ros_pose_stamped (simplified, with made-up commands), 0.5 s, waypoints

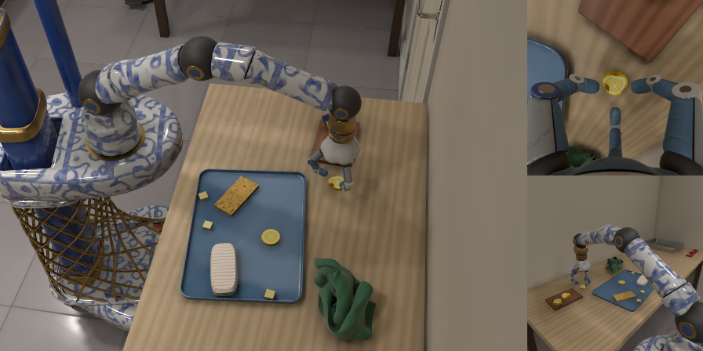R 638 -189 31, 0 0 -100, 97 -25 0, 49, tips 0 -33 134, 28 17 134, -28 17 134. Base. Camera 466 -1212 1274, -1 64 -77, 100 -3 -3
pose: {position: {x: 0.6378, y: -0.1886, z: 0.0308}, orientation: {x: -0.790, y: -0.613, z: -0.001, w: 0.000}}
gripper: {position: 0.0490}
thumb: {thumb_x: 0.0000, thumb_y: -0.0325, thumb_z: 0.1336}
index: {index_x: 0.0281, index_y: 0.0165, index_z: 0.1337}
middle: {middle_x: -0.0278, middle_y: 0.0165, middle_z: 0.1337}
base: {forward: 0.0000, left: 0.0000, turn_left: 0.000}

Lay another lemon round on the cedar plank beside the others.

pose: {position: {x: 0.6364, y: -0.1884, z: 0.0173}, orientation: {x: -0.790, y: -0.613, z: -0.001, w: -0.001}}
thumb: {thumb_x: 0.0000, thumb_y: -0.0321, thumb_z: 0.1331}
index: {index_x: 0.0281, index_y: 0.0166, index_z: 0.1336}
middle: {middle_x: -0.0279, middle_y: 0.0167, middle_z: 0.1336}
base: {forward: 0.0000, left: -0.0001, turn_left: 0.000}
